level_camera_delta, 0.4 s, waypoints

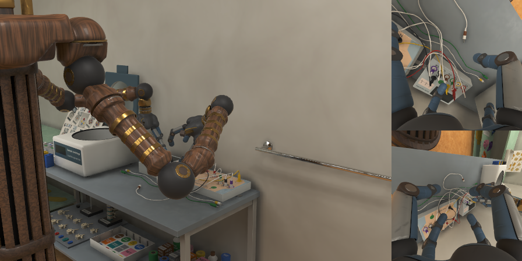R -53 482 1645, -51 71 49, 13 -50 86, 97, tips 0 -63 179, 54 0 179, 0 53 179, -51 0 179. L -245 579 1988, 1 100 1, -75 1 -66, 97, tips 0 65 179, 146 0 157, 0 -52 179, -140 0 163. Base. Camera 755, 0 24 97, 100 1 0

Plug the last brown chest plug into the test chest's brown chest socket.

R500500500500500500461t500521500i480500500m500480500r516500500 L481507469500540501462t500479498i500500500m500520485r494500494 B500500500
